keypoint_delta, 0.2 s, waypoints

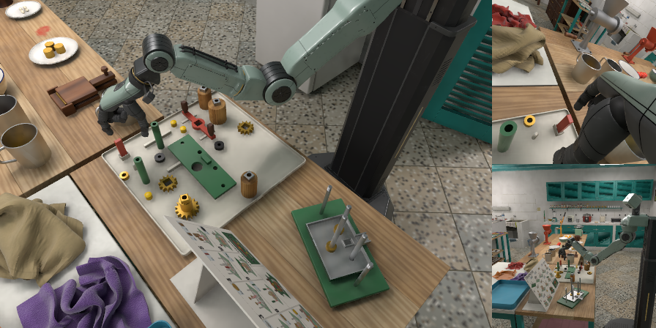R -337 695 660, -3 100 -9, -100 -3 3, 53, tips 20 6 149, 20 104 150, 8 52 90, -13 48 80. Base. Camera 823, 0 79 61, 100 0 0

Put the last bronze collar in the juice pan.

R498506486477498480508499506t500510491i501489486m500500500r500500499 B500500500
